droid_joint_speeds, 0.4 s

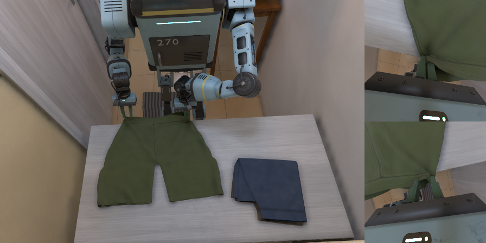R joints -17 18 -2 139 8 -86 14, 268 -293 55, 40 -4 -92, 0 -100 5, 27. L joints 80 7 -122 113 41 -84 122, 284 22 22, 35 8 -93, 1 -100 -8, 2. Torso joints 506. Base. Camera 896 7 1153, -46 -1 -89, 4 100 -3

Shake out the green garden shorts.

[0.65, -0.08, -0.13, -0.07, 0.18, -0.57, 0.06, 0.69, 0.00, 0.00, 0.00, 0.00, 0.00, 0.00, 0.00, 1.00, 0.000, 0.000, 0.000, 0.000]
